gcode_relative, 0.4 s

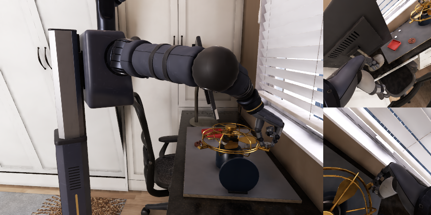R 526 -407 144, 0 0 -100, 88 -48 0, 8, tips 15 31 124, 15 63 125, 6 44 64, -10 42 56, -22 42 51. L 410 321 326, 0 0 -100, -87 49 0, 56, tips 15 -11 125, 24 -82 125, 6 -82 125, -10 -40 66, -22 -39 59. Base. Camera -117 -932 454, 41 89 -23, 91 -42 -2

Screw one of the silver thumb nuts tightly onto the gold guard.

T1 G91 G1 X-0.3 Y-0.2 Z0.3 A0.2 B0.0 C-42.8 S0.0
T2 G91 G1 X0.0 Y0.0 Z0.0 A0.0 B0.0 C0.0 S56.4
